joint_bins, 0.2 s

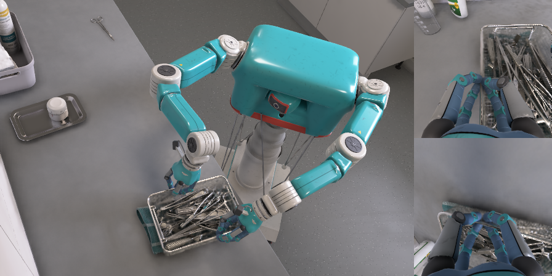R joints 95 51 -68 75 -101 100 134, 603 -274 956, 21 -21 -95, 6 98 -21, 10, tips 0 -13 122, 9 0 123, 0 11 123, -9 0 123. L joints 100 9 -64 30 -82 45 -63, 700 -109 963, 47 -63 -62, -30 -78 55, 5, tips 0 4 121, 11 0 122, 0 -14 125, -9 0 123. Torso joints 320. Camera 1190 -159 2030, -60 -6 -80, -27 95 13

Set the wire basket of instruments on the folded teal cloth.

128 128 128 128 128 128 128 74 128 117 128 139 128 128 128 139 128 116 128 128 128 128 128 129 128 128 128 62 128 142 129 137 128 129 128 121 127 118 128 128 128
